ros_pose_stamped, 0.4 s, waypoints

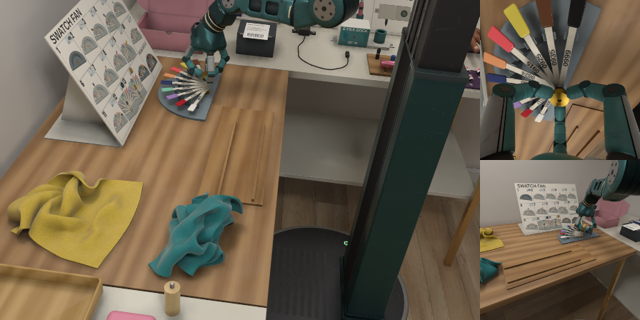R 408 -151 54, 0 1 -100, -98 21 1, 23, tips 0 -20 135, 16 10 136, -17 10 135. Base. Camera 196 1151 766, 6 -80 -60, -99 -13 7
pose: {position: {x: 0.4080, y: -0.1506, z: 0.0539}, orientation: {x: -0.630, y: 0.776, z: 0.004, w: 0.001}}
gripper: {position: 0.0225}
thumb: {thumb_x: 0.0000, thumb_y: -0.0203, thumb_z: 0.1351}
index: {index_x: 0.0165, index_y: 0.0095, index_z: 0.1356}
middle: {middle_x: -0.0167, middle_y: 0.0097, middle_z: 0.1351}
base: {forward: 0.0000, left: 0.0000, turn_left: 0.000}

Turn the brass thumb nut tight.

pose: {position: {x: 0.4084, y: -0.1506, z: 0.0551}, orientation: {x: -0.583, y: 0.812, z: 0.001, w: 0.001}}
gripper: {position: 0.0070}
thumb: {thumb_x: 0.0000, thumb_y: -0.0170, thumb_z: 0.1331}
index: {index_x: 0.0102, index_y: 0.0059, index_z: 0.1316}
middle: {middle_x: -0.0106, middle_y: 0.0056, middle_z: 0.1305}
